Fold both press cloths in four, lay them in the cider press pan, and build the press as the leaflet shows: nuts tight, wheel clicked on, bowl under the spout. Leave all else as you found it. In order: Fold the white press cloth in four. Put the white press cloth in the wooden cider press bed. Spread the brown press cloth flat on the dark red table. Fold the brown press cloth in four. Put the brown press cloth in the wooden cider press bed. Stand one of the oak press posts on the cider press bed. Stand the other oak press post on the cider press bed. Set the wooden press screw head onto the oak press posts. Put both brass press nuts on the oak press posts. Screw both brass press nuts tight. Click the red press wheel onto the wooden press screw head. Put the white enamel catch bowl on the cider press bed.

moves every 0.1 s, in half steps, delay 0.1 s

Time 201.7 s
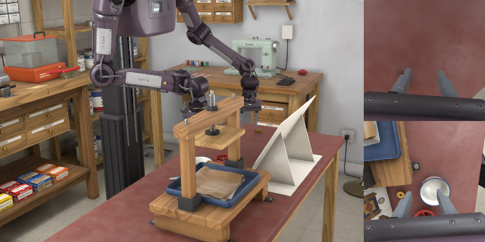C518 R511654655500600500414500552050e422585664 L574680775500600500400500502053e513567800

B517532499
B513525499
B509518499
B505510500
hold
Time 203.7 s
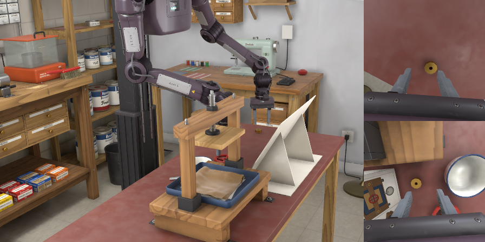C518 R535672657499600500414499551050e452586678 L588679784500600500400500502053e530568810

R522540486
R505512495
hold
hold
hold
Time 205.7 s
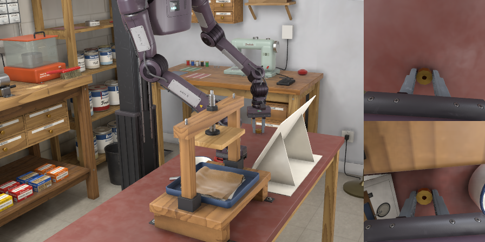C518 R539691654500600500414500551031e467584674 L585691784500600500400500501031e530571805

hold
hold
L498498500
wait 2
R498460500e473506502 L499460496
R498420500e449510507 L500424490501500496500
R498400502499500496500e447508508 L509414471502510484500
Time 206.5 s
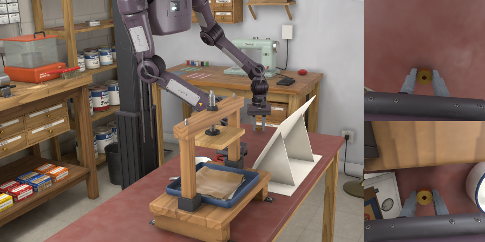C518 R539685654500600500413500550031e465585674 L585685783500600500400500501031e529570807

R502396500497500493500e452504503 L516420446502522472500
R506394499497500493500e460502495 L523424427504526464500
R508390500498500491500e466502486 L527426418503528462500
R508390500498500491500 L528424414503530462500
R508390500498498491500 L526422414503530460500
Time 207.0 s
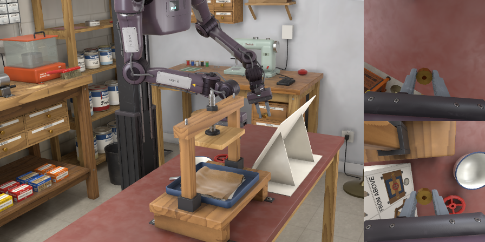C518 R541655654507600498414508550031e451586674 L591664766529596499407529523031e525562819

R508390502496498491500 L524424415501530459500
R506388499496500491500 L524422415501530459500
R506392493498500491500 L525420416503530460500
R507394485498500491500 L524422415502526464500
R506400473494500490500 L520426414500516484500
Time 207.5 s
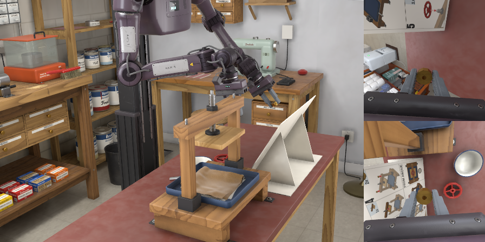C518 R544625654516598495414517549031e447586664 L598642742561579488434558548031e532556821

R505406458492502488500 L513428415497506505500
R503412443491504486500 L511428414494504515500
R502416431488506483500 L511428416496502518500e474574433
R502420420488506483500 L511428416496502518500
R500424418488506483500 L509428416496502518500
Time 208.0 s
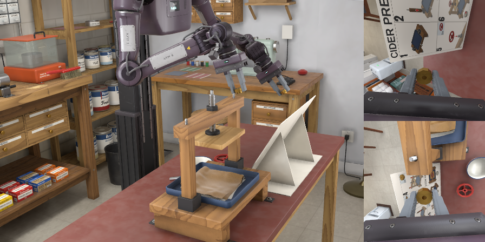C518 R546600639529594485419533549031e448585654 L603623718554582482433555550031e532567810

R499440432489506487500 L509430418496502518500
R499454449492504490500e511498496 L509432416496502518500
R498474471e509500506 L509430414496502518500
R497492493498500498500e503500503 L508434422496502516500
Re500500498 L501458451498502510500
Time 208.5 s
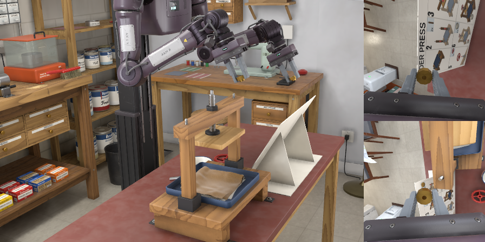C518 R546588625537590478424543549031e450584651 L606604695540589478426545549031e525584766

L497484485
hold
hold
hold
hold
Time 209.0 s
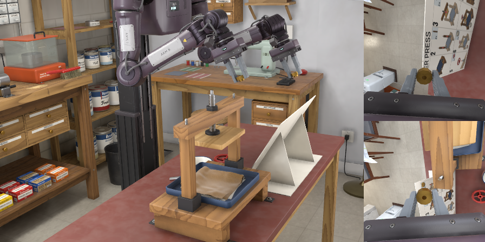C518 R546588626537590478425543549031e450584651 L606600691537590477425543549031e525583754

R500500500
hold
hold
hold
B499498500
B496492500
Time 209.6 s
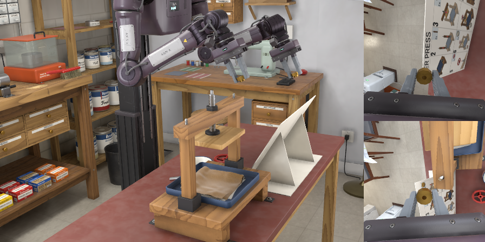C518 R546588625537590478425543549031e450584651 L606601691537590477425543549031e525583754

B491484501
L493496496 B486475501
B482467501
B478461501
B474455502
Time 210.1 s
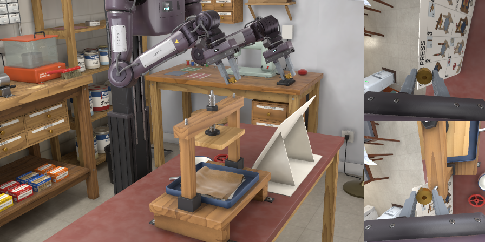C518 R536588620537590478424543549031e439584645 L597601686537590477424543549031e514583748

B472450502
B470446502
B469444502
B468442502
B467441501
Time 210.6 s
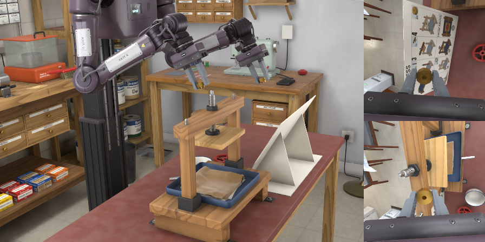C518 R509588604537590478424543548031e412584629 L569601670537590477424543548031e486583733

B467442502
L498498502 B469445502
B471448502
B474453501
B477459501
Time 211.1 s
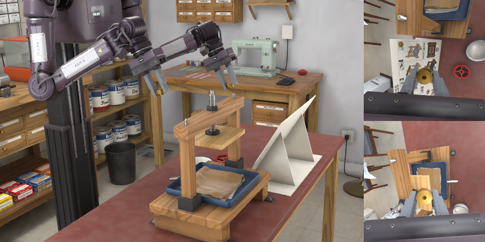C518 R477588586538590479424543548031e381584611 L537600653538590478424544548031e455583715

B481465501
B485472501
B489480501
B493489501
hold
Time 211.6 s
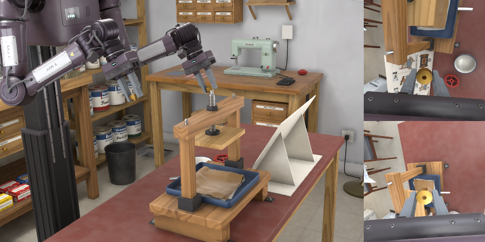C518 R460588576538590479424543548031e364584600 L520601643538590478424544548031e438583705

hold
hold
hold
hold
R519524478 L508478475506500508500
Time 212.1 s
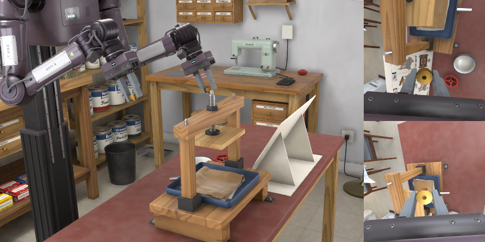C518 R461588576538590479423543547031e363584600 L520601643537590478423543548031e437583705

R551548456500502500500 L525460452512502517500
R569544450502502502500 L542452442515502524500
R572526455503502505500 L554452445516500528500
R569498467508502512500 L556456451516500530500
R565470476512500521500 L550464460518500529500
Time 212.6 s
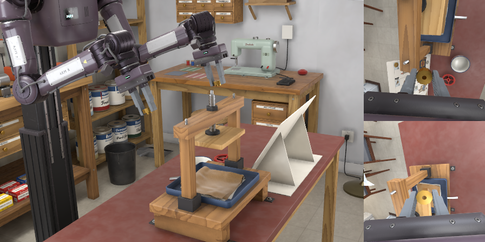C518 R471597567536591479423541549031e377583603 L526593633523596486419527552031e451571684

R565454478515500526500 L539472474515500524500
R565452476517500526500 L528482486511500517500
R561462477517500526500 L512492494504498509500
R552474479516500528500
R539482482513498524500
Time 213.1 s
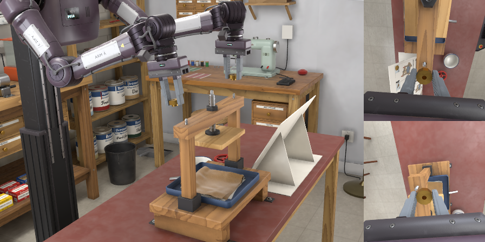C518 R493589558511599494417513554031e408566593 L538586623500600500416500554031e469550675

R518486492508498512500 L495498503
hold
hold
hold
hold
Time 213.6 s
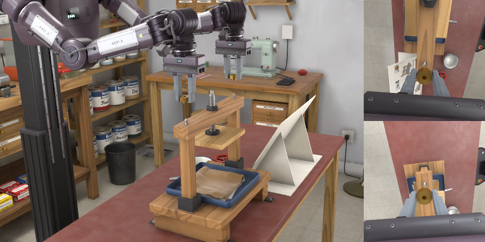C518 R498586556500600500415500553031e418555591 L538586623500600500415500553031e469551675

hold
L499498504
R497498503 L497496505
L495496505
hold
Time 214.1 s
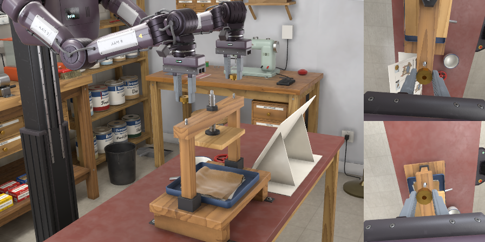C518 R498586556500600500415500553031e418555591 L539586624500600500415500553031e469551675

hold
R497524503 L498524502
R499548506 L498548502
R501550506 L497550503
R501536504 L498538502
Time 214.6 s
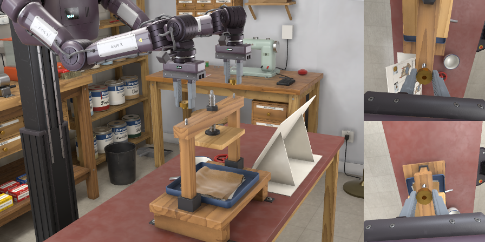C518 R498592556500600500415500553031e417556592 L538592624500600500415500553031e469552677

R497518503 L497520503
L495502503500500498500
R496496501
hold
hold
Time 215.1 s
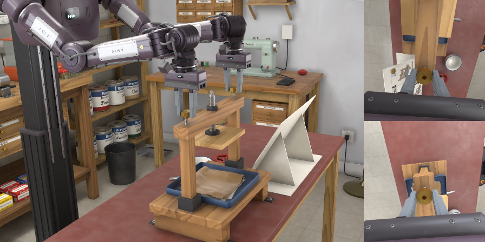C518 R499597557500600500415500553031e417557593 L539597624500600500415500553031e469553678

L498498502
hold
R495496503
R495494503
hold
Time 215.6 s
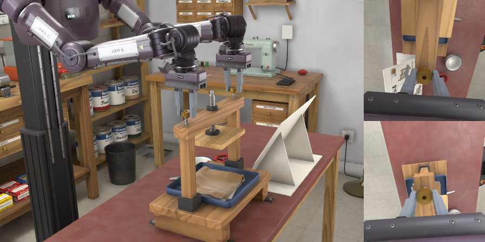C518 R499597557500600500415500553031e417557593 L539597624500600500415500553031e469553678

hold
hold
R498500502 L496498501
R498504502 L496500501
R498506502 L496504501
R498508502 L495506503500500502500
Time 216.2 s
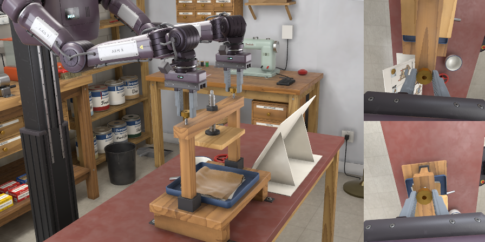C518 R499598557500600500415500553031e417557593 L539598624500600500415500553031e469553678

R498508502 L495508503
R496512501 L498508502
R496516501 L498510502
R498498502 L498494502
hold
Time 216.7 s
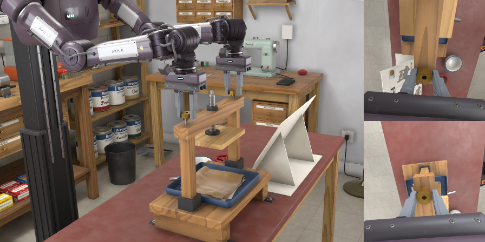C518 R499598557501600500415501553031e417557594 L538600624500600500415500553031e470553679

hold
hold
hold
hold
hold
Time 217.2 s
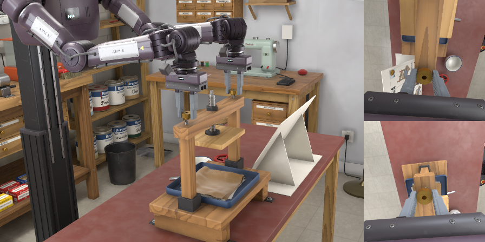C518 R499598557500600500415500553031e417557594 L539599624500600500415500553031e469553679

R496498501 L498502502
L496506501
L495508503500500498500
L495506503
hold
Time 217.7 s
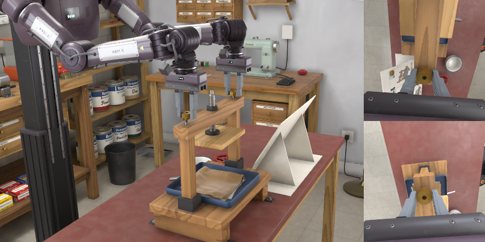C518 R499598557500600500415500553031e417557594 L539601624500600500415500553031e469553679

hold
R498476502
R498452502
R498442502
R497448503
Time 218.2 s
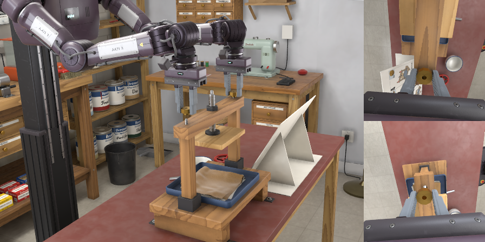C518 R499593557500600500415500553031e417556593 L539601624500600500415500553031e469553679

R498466502
hold
R496498501
hold
R498502502
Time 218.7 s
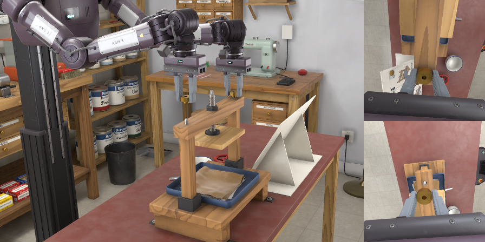C518 R499586557500600500415500553031e418554592 L539601624500600500415500553031e469553679

R496524501
R496544499
R496548499
R498536502
R497518503
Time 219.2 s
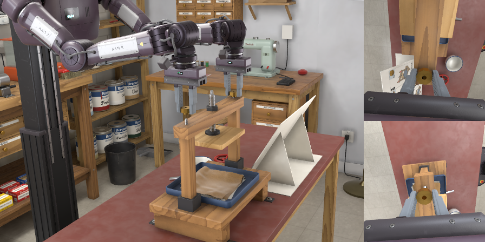C518 R499596556500600500415500553031e417556593 L539601624500600500415500553031e469553679

hold
R496498501
R496498501
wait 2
R498500502
R498504502
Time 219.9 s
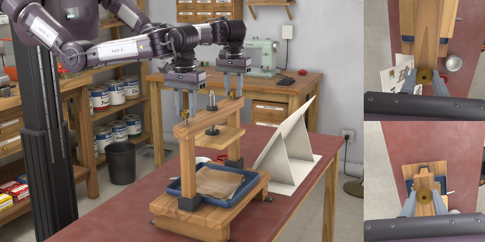C518 R498597556500600500415500553031e417557593 L539601624500600500415500553031e469553679

R498508502
R498510502
R498508502
R498508502
R498508502
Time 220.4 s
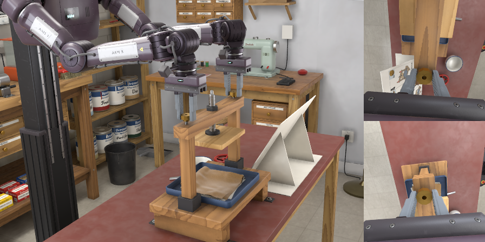C518 R499600556500600500415500553031e417557594 L539601624500600500415500553031e469553679

R498504502
hold
hold
R498498502500542500500 L496500501500544500500
R498498502500586500500 L496500501500590500500
R498498502500598500500 L496500501500604500500
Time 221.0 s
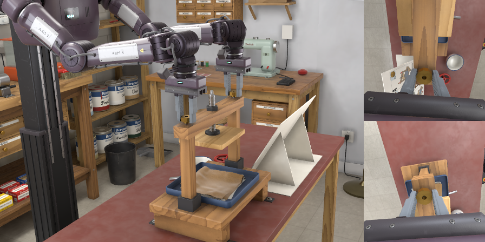C518 R499601556500600500423500564031e417557594 L539601624500600500423500564031e470553679

R498498502500598500500 L497500503500602500500
R498498502500598500500 L495500503498602500500
R496498501500598500500 L496500501500602500500
R495498503500598500500 L496500501500602500500
R497498503500598500500e525466508 L495500503500602500500
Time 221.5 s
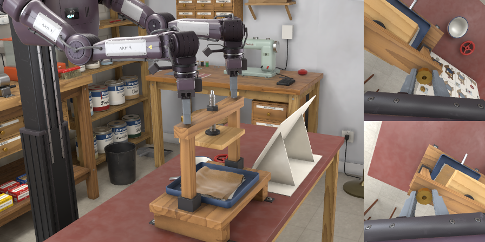C518 R499601556500600500507500600031e422551594 L539601624501600500512499599031e477543680

R497498503500598500500 L495500503500602500500
R495498503500598498500 L495500503500602500500
R495498503502598498500 L495500503500602500500
R497500503502592500510 L495502503500598500510e505480497
R497500503502568500500 L496502501500572500500
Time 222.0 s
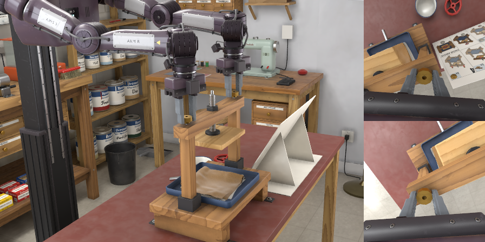C518 R499601556500600499586500552031e428543597 L539601624500600500590500544031e481534680

R495500505502534498500 L494502501500534500500
R495500503500474498500 L494502501500474500500
R496498501500418500500 L495502503500418500500
R494498501500394500500 L495498503500394500500
R493496503500392500500e480534489 L493494503500392498500e490528500
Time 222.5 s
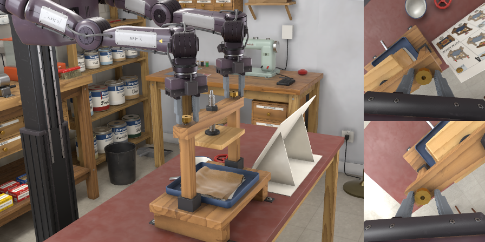C518 R499602556500600500587500550041e428541597 L539602624500600500591500541041e481534680

R491496502500392500500 L491494502500392498500
R490496500500394500500 L491496502498394500500
R492496500500394498500 L493496503498394500500
R496498501500392498500 L493498503500392500500
R496498501500394500500 L493498503500394500500e479530495
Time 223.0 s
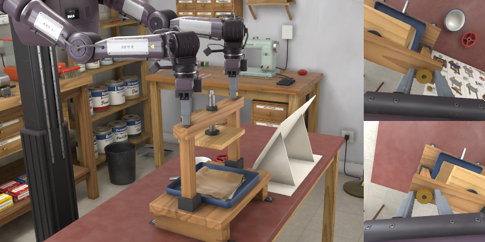C518 R499601556500600500500500600041e421552594 L539601624500600499511501599041e477543680

R496498501500394500500 L493498503500394500500
R496498501500394500500 L495498503500394500500
R496498501500400500460 L496496501500400500460
R498498502500426498500 L496498501500426500500
R498500502500464498500 L496498501500464500500
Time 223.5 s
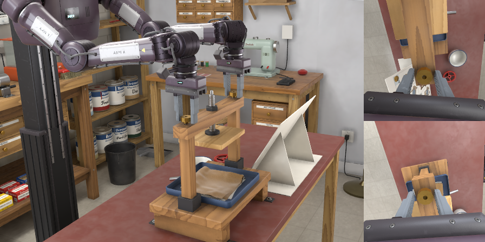C518 R499601556500600500415500553041e417557594 L539601624500600500421500562041e470552679

R498498502500528500500 L496498501500528498500
R498498502500582500500 L498498502500582498500
R497498503500604500500 L498498502500604500500
R497498503500608500500 L497498503500608500500
R498498502500610500500 L495498503500608500500
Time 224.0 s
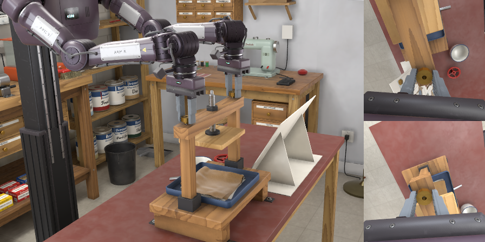C518 R499601556500600500438500578031e418556594 L539601624500600500447500585031e473549679

R496498501502610500500e525468506 L495498503500608500500e526460502
R495498503502608500500 L495498503500606500500
R495498503500608500500 L493498503500606500500
R495498503500608500500 L495498503500606500500
R497498503500606498500 L495498503500606500500
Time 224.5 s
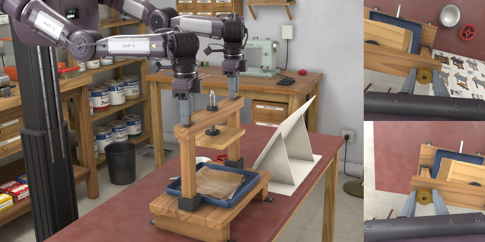C518 R499601556500600500537500593031e424548595 L539602624500600500546500589031e479539680

R495498503502606498500 L495498503500606500500
R495498503502602498510 L495498503500602500510
R495498503502574500500e512476503 L495498503500576500500
R495498503502536500500 L495498503498536498500
R495498503500474498500 L494498501498474498500
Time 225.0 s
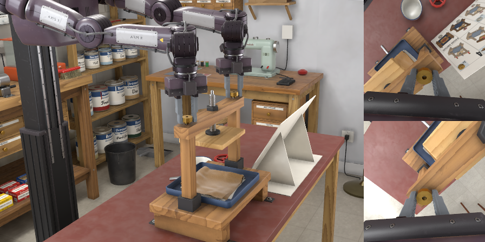C518 R499602556500600499595500530031e430539597 L539602624500600500598500521031e482532679

R495498503500418498500 L493498503500418500500e494516501
R492498500500396500500 L493496503500396500500
R492496500500392500500 L493496503500392500500
R492496500500392500500e480532489 L493496503500392500500
R492496500500392500500 L493498503500392500500e484532498
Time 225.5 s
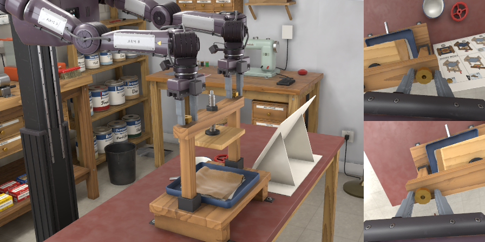C518 R499602556500600500559500581041e426545596 L539602624500600500567500574041e480536680

R494498501500394498500 L493498503500394498500
R496498501500394498500 L491496502500394498500
R494498501500394500500 L493496503500394500500
R496498501500394500500 L493498503498394500500
R496498501500394498500 L495498503500394500500
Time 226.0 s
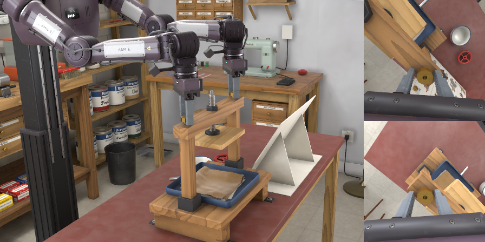C518 R499602556500600500460500592041e420554594 L539601624500600500470500596041e474547680

R495498503500398498460 L496498501500400500460
R496498501500426500500 L496498501500426498500
R496498501500458500500 L495498503500458500500
R498496502500482500500 L496498501500482500500
hold
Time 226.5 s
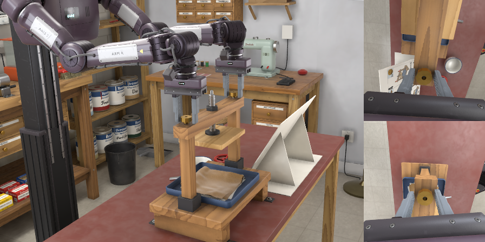C518 R499602556500600500407500537041e417557594 L538602624500600500412500547031e470553679

R498498502500500500500
hold
hold
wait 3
L494496501
R496498501
